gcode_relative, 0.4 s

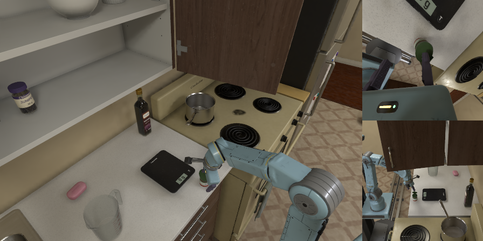R 458 -84 1018, 33 -6 -94, 72 -63 29, 72. Camera 142 453 1809, 49 -60 -64, -78 -63 -1

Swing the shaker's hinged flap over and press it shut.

G91 G1 X1.2 Y-19.1 Z-22.0 A12.9 B1.4 C4.4 S71.9
